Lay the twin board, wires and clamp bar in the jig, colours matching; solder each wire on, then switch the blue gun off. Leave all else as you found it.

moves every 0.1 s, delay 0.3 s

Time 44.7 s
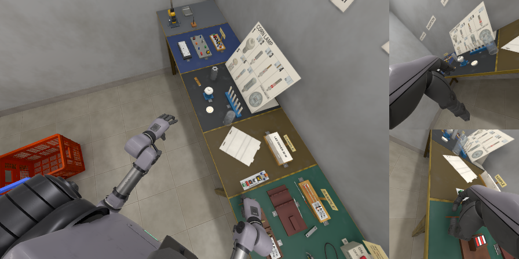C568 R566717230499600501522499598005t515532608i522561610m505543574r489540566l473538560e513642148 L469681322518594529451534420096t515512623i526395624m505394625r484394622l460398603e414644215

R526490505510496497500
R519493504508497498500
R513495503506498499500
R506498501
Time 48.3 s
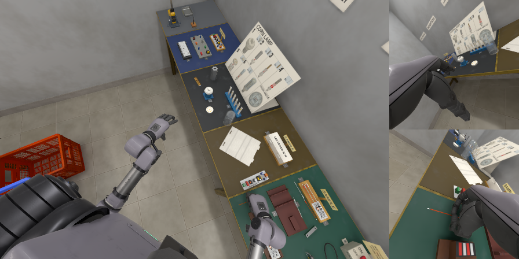C568 R576721234501600501499499600000t515540608i521551609m505543574r489540566l473538560e530646150 L469681322518594529451534420096t515512623i526395624m505394625r484394622l460398603e414644215

R500499499t501503499
R500496499m500500497r500500497
R500491500m500500497r500500497l500500498
R500487501i500496498m500500497l500500498
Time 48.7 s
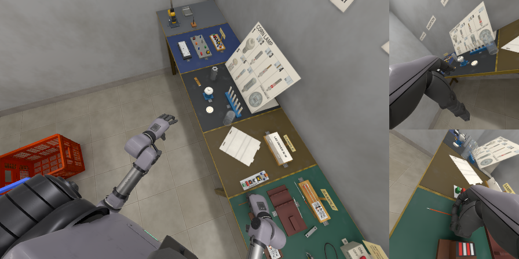C568 R576721234501600501499499600000t515540608i521550609m505543572r489540564l473538558e530646150 L469681322518594529451534420096t515512623i526395624m505394625r484394622l460398603e414644215

R500485500m500500497r500500497l500500498
R500484500t501503499m500500497r500501497l500500498
R500487500
R500493500t501504498m500500497l500501498
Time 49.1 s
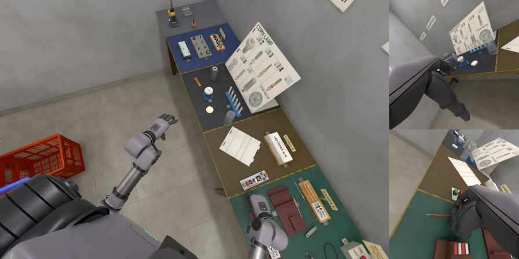C568 R576717234501600501499499600000t515540608i521550609m505543569r489540561l473538555e530645149 L469681322518594529451534420096t515512623i526395624m505394625r484394622l460398603e414644215

Rm500501498r500501499
hold
hold
R501495499500497499500
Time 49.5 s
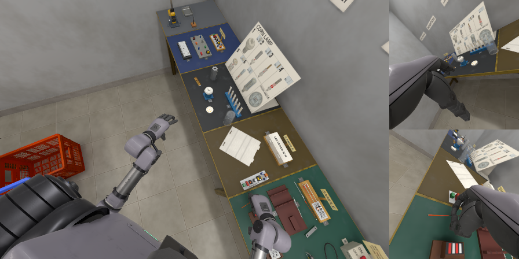C568 R576713234501600501499499600000t515540608i521550610m505544565r488541558l473538553e530644147 L469681322518594529451534420096t515512623i526395624m505394625r484394622l460398603e414644215

R502489496501492498500
R504483492502486496500
R504480488503481493500
R505482485504476490500
R505485482504473489500
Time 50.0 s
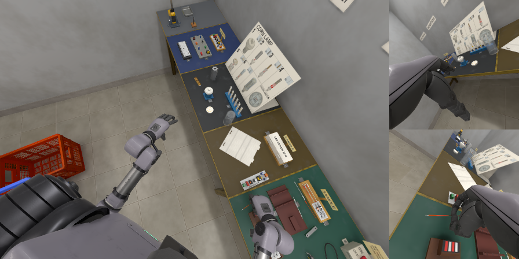C568 R576710233503600502492498600000t515540608i521550610m505544565r488542557l473539552e532644145 L469681322518594529451534420096t515512623i526395624m505394625r484394622l460398603e414644215

R507489481502472489500
R508492480500471490500
R509496480496470493500
R510499479492470497500
